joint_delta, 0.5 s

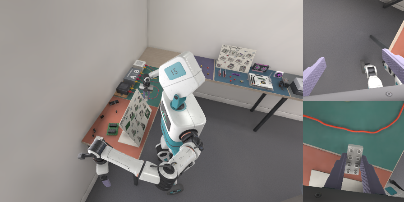R joints 77 125 -102 127 -97 68 111, 166 -514 876, 0 0 -100, -94 33 1, 30. L joints 123 35 -111 72 -64 98 -146, 532 256 1148, 0 0 -100, 0 -100 0, 128. Torso joints 394. Base. Camera 400 600 2029, -17 -67 -73, -98 21 4

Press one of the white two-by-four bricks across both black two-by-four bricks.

R501280565271594564470470 B500500500
